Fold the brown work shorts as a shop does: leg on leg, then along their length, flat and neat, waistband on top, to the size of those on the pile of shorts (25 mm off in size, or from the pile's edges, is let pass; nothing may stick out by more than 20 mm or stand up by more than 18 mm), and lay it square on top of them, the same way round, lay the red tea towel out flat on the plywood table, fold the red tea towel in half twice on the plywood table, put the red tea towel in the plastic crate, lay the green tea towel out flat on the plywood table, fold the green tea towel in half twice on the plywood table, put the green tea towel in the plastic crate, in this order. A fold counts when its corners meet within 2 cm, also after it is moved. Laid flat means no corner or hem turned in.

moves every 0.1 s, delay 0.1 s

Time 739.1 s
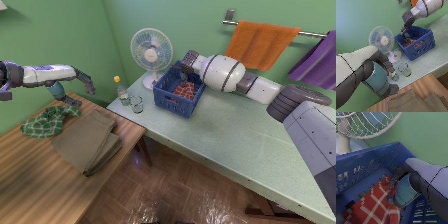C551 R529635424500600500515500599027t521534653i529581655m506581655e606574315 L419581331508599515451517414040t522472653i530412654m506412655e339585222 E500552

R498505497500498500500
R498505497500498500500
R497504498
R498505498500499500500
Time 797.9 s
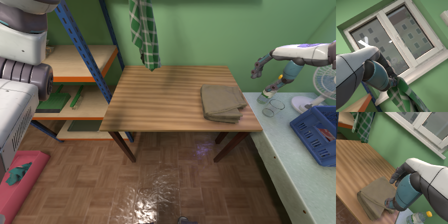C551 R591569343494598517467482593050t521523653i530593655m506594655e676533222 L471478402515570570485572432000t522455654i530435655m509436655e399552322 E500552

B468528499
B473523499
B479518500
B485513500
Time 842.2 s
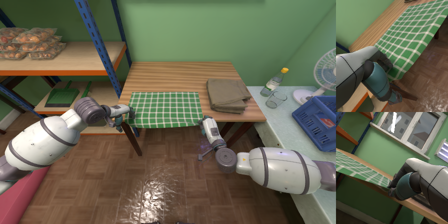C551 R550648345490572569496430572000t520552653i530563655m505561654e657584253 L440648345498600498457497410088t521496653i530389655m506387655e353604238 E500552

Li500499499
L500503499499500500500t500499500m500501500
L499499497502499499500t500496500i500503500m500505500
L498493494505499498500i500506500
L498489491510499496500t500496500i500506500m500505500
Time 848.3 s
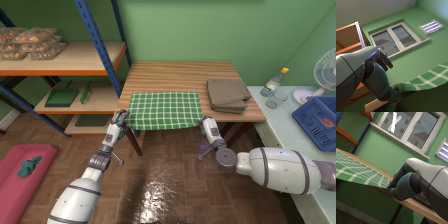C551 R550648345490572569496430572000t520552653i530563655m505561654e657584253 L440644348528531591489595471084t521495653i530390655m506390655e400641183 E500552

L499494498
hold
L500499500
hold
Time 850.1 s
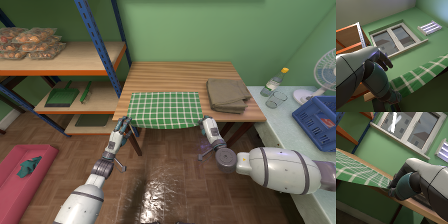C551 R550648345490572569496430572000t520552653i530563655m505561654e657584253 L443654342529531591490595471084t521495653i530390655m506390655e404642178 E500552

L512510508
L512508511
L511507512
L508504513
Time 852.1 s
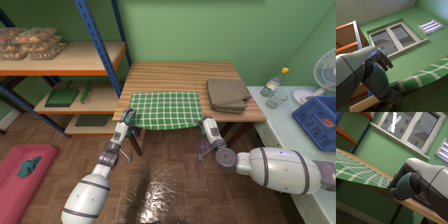C551 R550648345490572569496430572000t520552653i530563655m505561654e657584253 L448648352529531591490595471084t521495653i530390655m506390655e406645187 E500552

L488491494
L489492494
L490493495
L493495496
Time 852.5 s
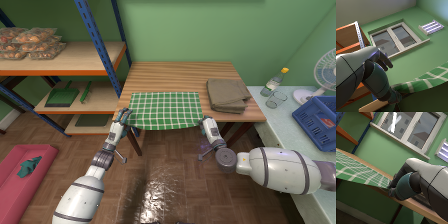C551 R550648345490572569496430572000t520552653i530563655m505561654e657584253 L443644350529531591490595471084t521495653i530390655m506390655e402642184 E500552

L494496497
hold
hold
hold
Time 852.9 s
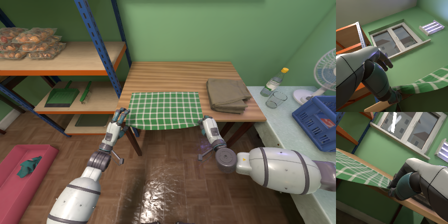C551 R550648345490572569496430572000t520552653i530563655m505561654e657584253 L441642348529531591490595471084t521495653i530390655m506390655e400641183 E500552

L499500498
L499500495
L498499494
L499499494
L499500494
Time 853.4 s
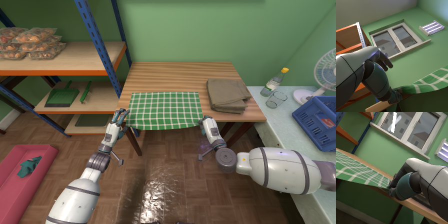C551 R550648345490572569496430572000t520552653i530563655m505561654e657584253 L440642347529531591490595471084t521495653i530390655m506390655e400641181 E500552

L499500494500500501500
L499500496
hold
hold
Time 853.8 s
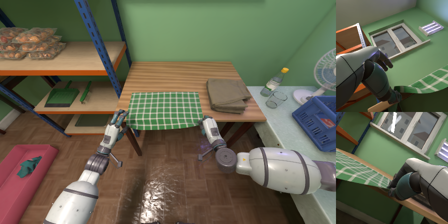C551 R550648345490572569496430572000t520552653i530563655m505561654e657584253 L440642344528531591489595471084t521495653i530390655m506390655e399640179 E500552

hold
L499502496502500500500
L499504491505500499500e512502492
L499508486507500499500
L500510485509500500500
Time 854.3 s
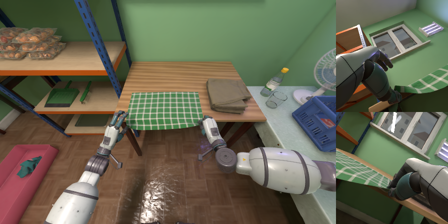C551 R550648345490572569496430572000t520552653i530563655m505561654e657584253 L440643343528528592490596474084t521495653i530390655m506390655e401640178 E500552

L500514488511500500500
L502515493512500500500
L504518496513500500500
L505520497513500500500
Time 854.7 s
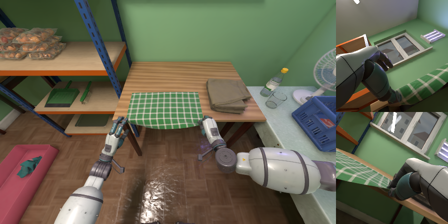C551 R550649345490572569496430572000t520552653i530563655m505561654e657584253 L440647338528515595490599488084t521495653i530390655m506390655e408643177 E500552

L505521497513500500500
L505519499513500500500
L505518503511500500500
L505516507510500500500
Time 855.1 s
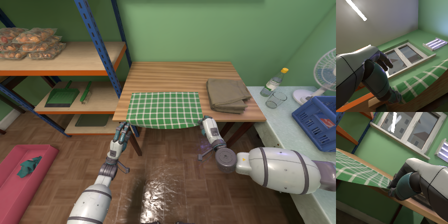C551 R550649345490572569496430572000t520552653i530563655m505561654e657584253 L442655337528497596490599507084t521495653i530390655m506390655e415647183 E500552

L505514513509501500500
L505512517509501500500
L504508519507500500500
L503505519505500500500
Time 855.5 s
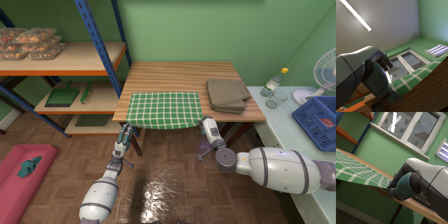C551 R550649345490572569496430572000t520552653i530563655m505561654e657584253 L444660341529483594490597521084t521495653i530390655m506390655e419651196 E500552

L502501520
L502499521501500500500
L501498521
L501498519
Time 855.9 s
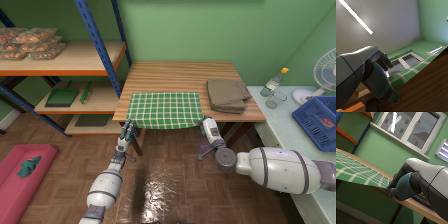C551 R550649345490572569496430572000t520552653i530563655m505561654e657584253 L445661349529478593490596526084t521495653i530390655m506390655e422652206 E500552

L500497513
L500494507
L500490503
L500486501
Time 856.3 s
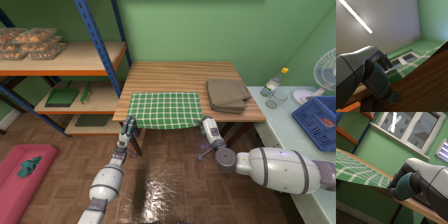C551 R550649345490572569496430572000t520552653i530563655m505561654e657584253 L445659355529478593490596526084t521495653i530390655m506390655e422653211 E500552

L500486500
L500490500
L500494500
hold
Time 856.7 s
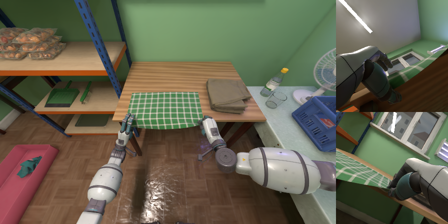C551 R550649345490572569496430572000t520552653i530563655m505561654e657584253 L445654355528478593490596525084t521495653i530390655m506390655e421652210 E500552

hold
hold
L499500497
L499499494
L498498490
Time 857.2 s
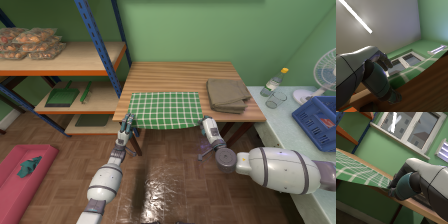C551 R550649345490572569496430572000t520552653i530563655m505561654e657584253 L445654355528478593490596526084t521495653i530390655m506390655e421652209 E500552

L498496488499500501500
L497495487496500501500
L496492487493500500500
L496491489490500500500
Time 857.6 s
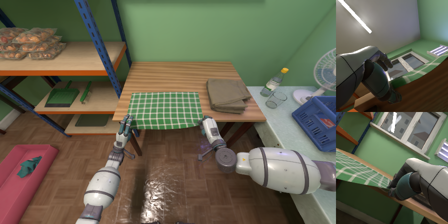C551 R550649345490572569496430572000t520552653i530563655m505561654e657584253 L444652350529481594489597523084t521495653i530390655m506390655e419652203 E500552

L496489491489500500500
L496488494488500500500
L496488496487499500500
L496488498487499500500
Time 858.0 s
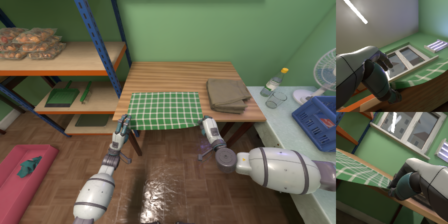C551 R550649345490572569496430572000t520552653i530563655m505561654e657584253 L443649347529495596489599508084t521495653i530390655m506390655e414649192 E500552

L496488499487500500500
L496489500487500500500
L497491501487500500500
L498492502488500500500
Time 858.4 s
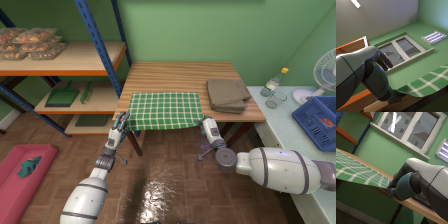C551 R550649345490572569496430572000t520552653i530563655m505561654e657584253 L441645346528514595489599489084t521495653i530390655m506390655e408645184 E500552

L498493502489500500500
L499495502491500500500
L499497501494500500500
L500498501497500500500
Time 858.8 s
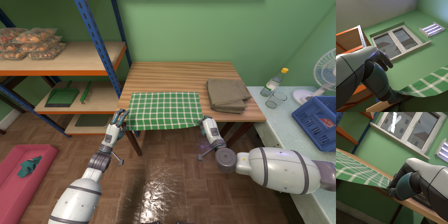C551 R550649345490572569496430572000t520552653i530563655m505561654e657584253 L440643347528529592489596473084t521495653i530390655m506390655e401641182 E500552

hold
L500500500
hold
Lt500499500i500502500m500502500
L501501500t500496500i500505500m500505500
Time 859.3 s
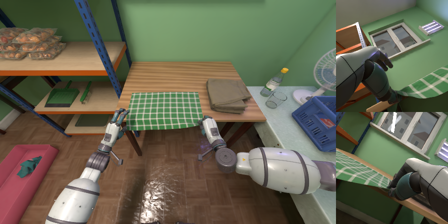C551 R550649345490572569496430572000t520552653i530563655m505561654e657584253 L440643347528531591489595471084t521495653i530390655m506390655e400641182 E500552

Li500505500
L502502499t500496500i500505500m500505500
L502503498t500496500i500505500m500505500
L502504498t500496500i500505500m500505500
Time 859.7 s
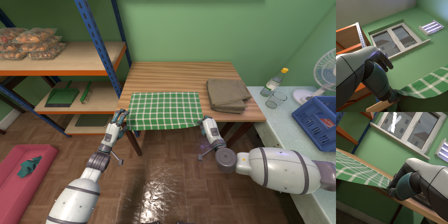C551 R550649345490572569496430572000t520552653i530563655m505561654e657584253 L440643347528531591489595471076t521491653i530395655m506395655e400641182 E500552

L501504498t500496500i500505500m500505500
L501503498t500496500i500505500m500505500
L501503498t500496500i500505500m500505500
L502503499t500496500i500505500m500505500
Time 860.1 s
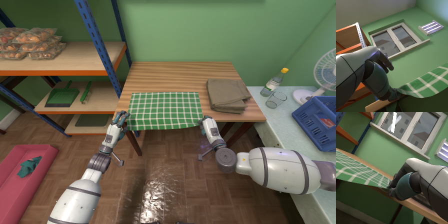C551 R550649345490572569496430572000t520552653i530563655m505561654e657584253 L441644346528531591489595471064t521486653i529402655m506401655e401641181 E500552

L502504499t500496500i500505500m500505500
L502504498t500496500i500505500m500505500
L501503498t500496500i500505500m500505500
L500503498t500495500i500505500m500505500
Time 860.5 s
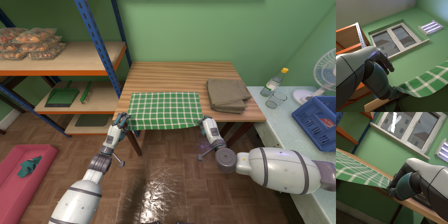C551 R550649345490572569496430572000t520552653i530563655m505561654e657584253 L442646346528531591489595471055t521482653i529407655m506407655e402641181 E500552

L500503499t500495500i500505500m500505500
L500504499t500495500i500505500m500505500
L500503500t500495500i500505500m500505500
L499503499t500495500i500505500m500505500
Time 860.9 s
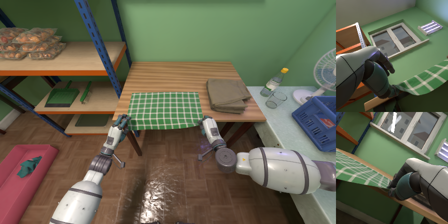C551 R550649345490572569496430572000t520552653i530563655m505561654e657584253 L442647345528531591489595471041t521476653i529415655m506414655e402641180 E500552

L499503499t500495500i500505500m500506500
L499503499t500495500i500505500m500506500
L500503499t500495500i500505500m500506500
L500503499t500494500i500505500m500506500
